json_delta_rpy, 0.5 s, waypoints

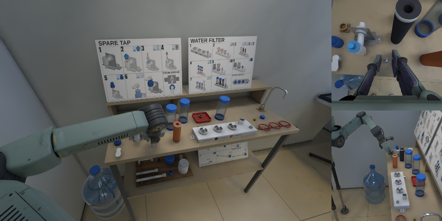R 684 -66 56, 50 1 -87, 1 -100 0, 26. Base. Camera 242 -22 518, 80 -20 -57, -25 -97 0

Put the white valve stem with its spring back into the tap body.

{"arm": {"position": {"x": 0.0, "y": 0.0, "z": 0.2}, "rotation": {"roll": -0.5, "pitch": 0.2, "yaw": 0.1}, "grip": 0.00}, "base": {"forward": 0.5, "left": 0.0, "turn_left": 0.0}}
